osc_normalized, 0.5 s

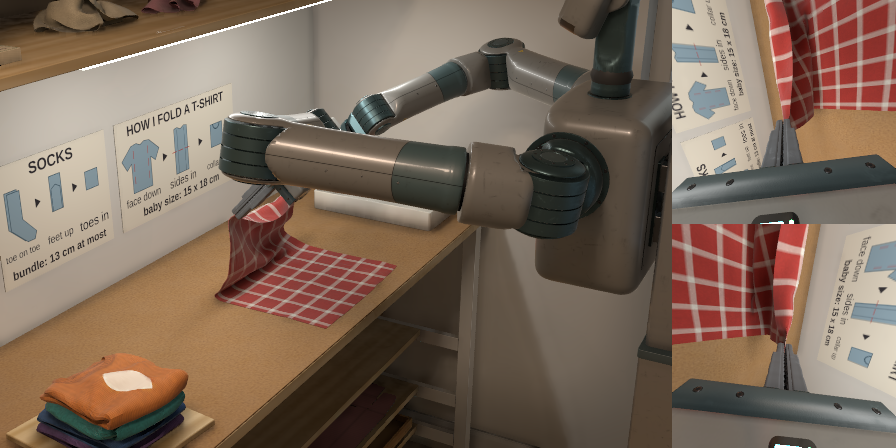R 774 -224 162, 69 -1 -72, 72 0 69, 3. L 739 66 203, 69 0 -72, -72 0 -69, 1. Base. Camera -311 1519 892, 46 -80 -37, -87 -50 -1

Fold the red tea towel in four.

[-0.301, -0.001, -0.078, 0.020, -0.005, 0.000, 1.00, -0.365, 0.003, -0.131, 0.000, 0.000, 0.000, 0.99, 0.000, 0.000, 0.000]
